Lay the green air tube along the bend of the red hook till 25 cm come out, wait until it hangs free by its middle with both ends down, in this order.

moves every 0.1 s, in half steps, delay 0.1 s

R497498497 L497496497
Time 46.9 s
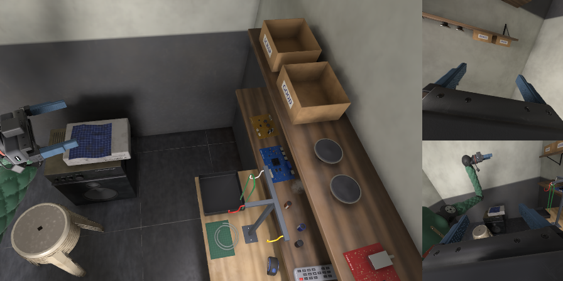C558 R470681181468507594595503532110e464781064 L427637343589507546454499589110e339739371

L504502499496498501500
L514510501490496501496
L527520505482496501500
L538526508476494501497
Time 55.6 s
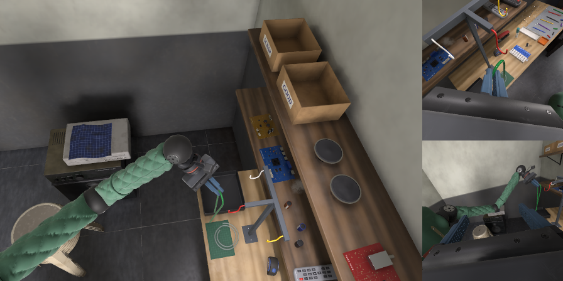C558 R470681181468507594595503532110e464781064 L521720329564569466433528431005e401774342

L507496455
L505496476
L499496490
hold
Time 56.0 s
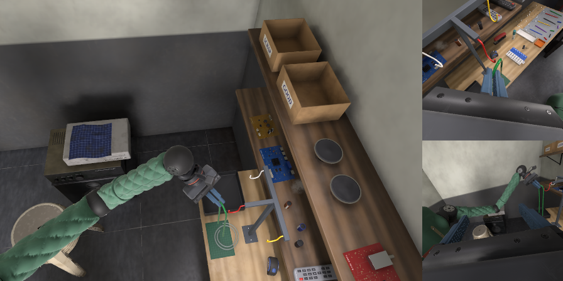C558 R471681181468507594595503532110e464781064 L522720324564569466433527431005e402775341

hold
R497498497
hold
hold
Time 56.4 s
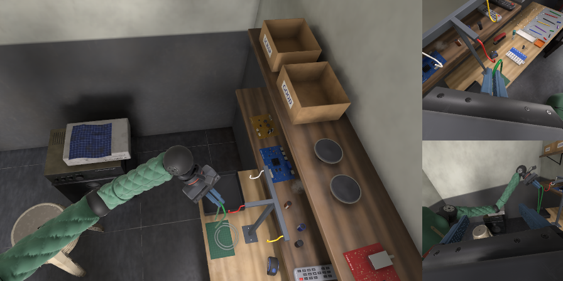C558 R470681181468507594595503532110e464781064 L522720324564569466433527431005e403775340

hold
L497496497
hold
hold
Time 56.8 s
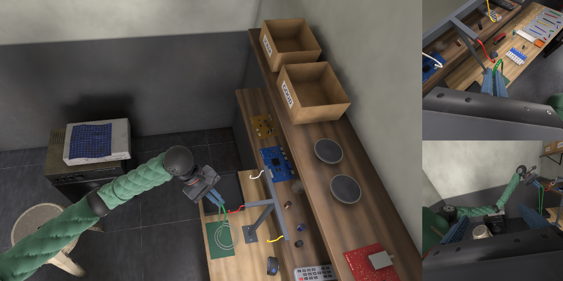C558 R470681181468507594595503532110e464781064 L522720324564569466433527431005e403775340

hold
hold
L514496501
L530496502
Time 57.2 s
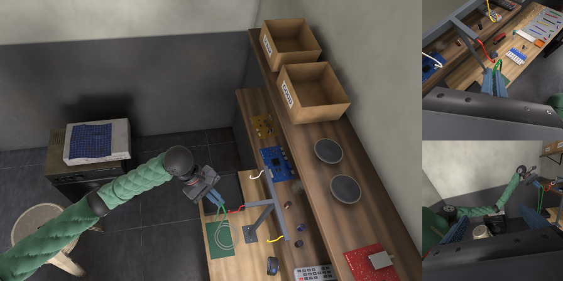C558 R470681181468507594595503532110e464781064 L524720324564569465433527431005e404774340

L537500504
L537502504
L524512502
L513522499
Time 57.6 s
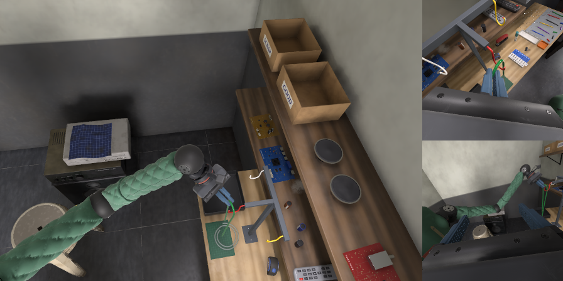C558 R471682181468507594595503532110e464781064 L531723325563569465433527431005e407773338

L503524497
L499524496
L499520493
L499514490
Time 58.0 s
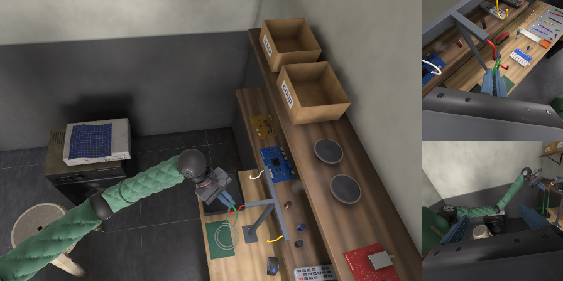C558 R470681181468507594595503532110e464781064 L532728325564569466433527431005e406776338

L500512489
L500510489
L499504490
hold
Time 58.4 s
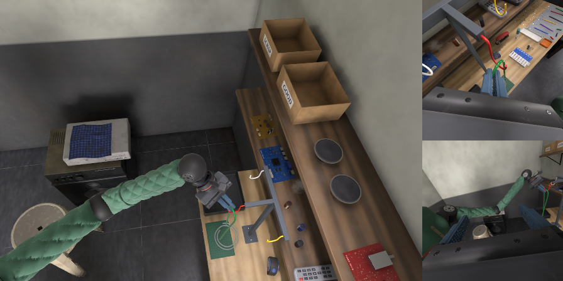C558 R470681181468507594595503532110e464781064 L532731323564569466433527431005e405778337

hold
hold
hold
L499496499
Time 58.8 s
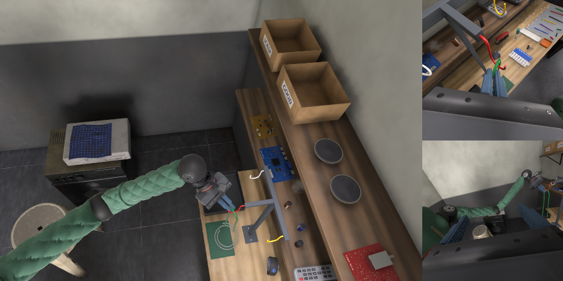C558 R470681181468507594595503532110e464781064 L532731323564569466433527431005e405778337

hold
L497496497500500500517
hold
hold
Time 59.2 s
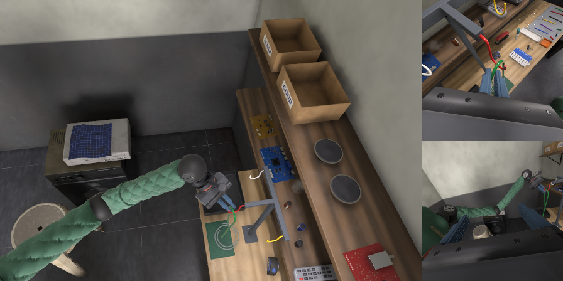C558 R470681181468507594595503532110e464781064 L532731323563569465433527431022e405778337

hold
L494492500
L484480507
L474470510500500500506
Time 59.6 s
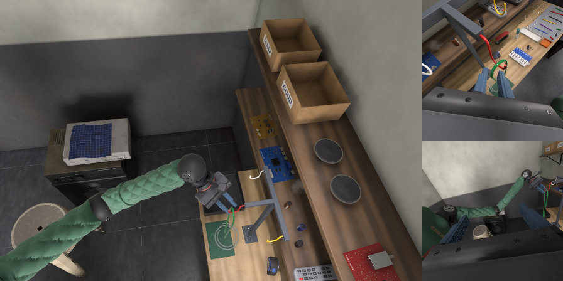C558 R471681181468507594595503532110e464781064 L530729324564569466433527431022e404777338

L468464513
L464460514500500500514e500490506
L458452520
L451446524500500500512
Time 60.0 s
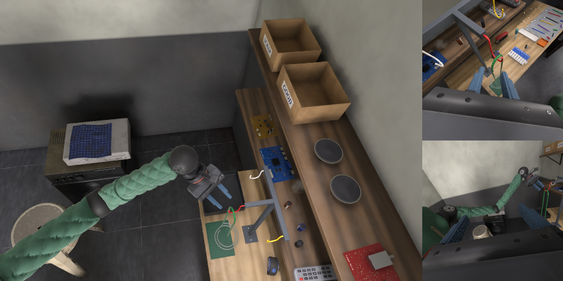C558 R470681181468507594595503532110e464781064 L524721328564569466433527431036e402774341

L444438528
L442436526500500500508e483466526
L448440524e466454540
L455450520500500500504e469460534
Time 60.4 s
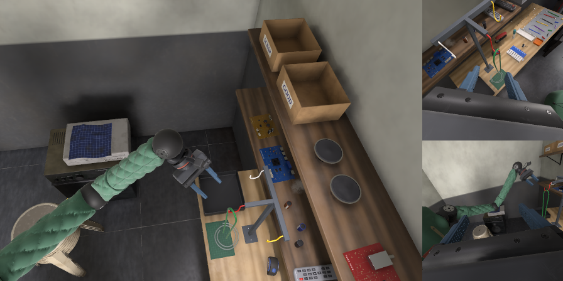C558 R470681181468507594595503532110e464781064 L512709334564569466433527431056e396766349

L465462516
L479476506
R502498496 L490486501
hold
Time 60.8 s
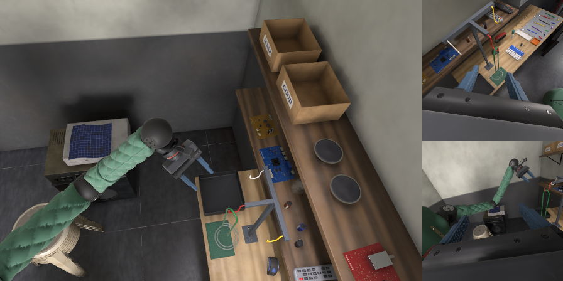C558 R471681181468507594595503532110e464781064 L507703337564569466433527431060e393763352

hold
hold
L497496497
hold
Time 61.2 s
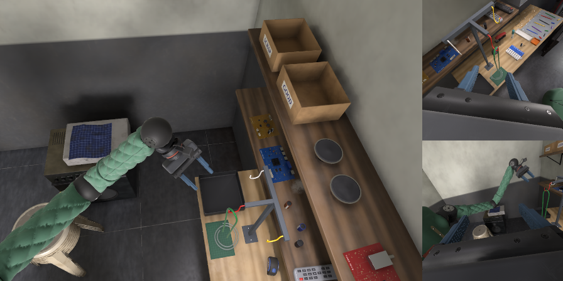C558 R471681181468507594595503532110e464781064 L507703337564569466433527431060e393763352

R497498497
hold
hold
hold
